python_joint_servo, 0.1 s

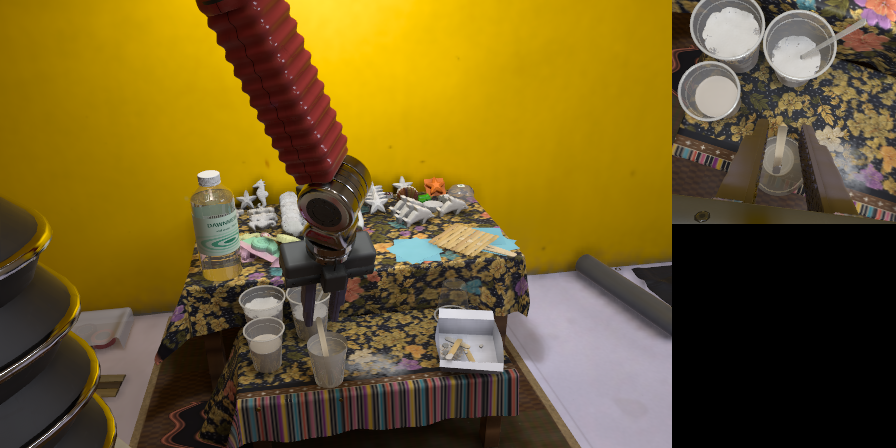R joints 22 103 54 -125 -29 53, 609 -117 284, 22 34 -92, 82 -58 -1, 30. Camera 38 -631 803, 70 58 -43, 62 -78 -4
arm.servo_j([0.376, 1.805, 0.944, -2.181, -0.500, 0.933])
arm.gripper.move(0.030)

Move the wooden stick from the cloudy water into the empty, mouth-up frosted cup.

arm.servo_j([0.384, 1.758, 1.008, -2.169, -0.492, 0.910])
arm.gripper.move(0.040)
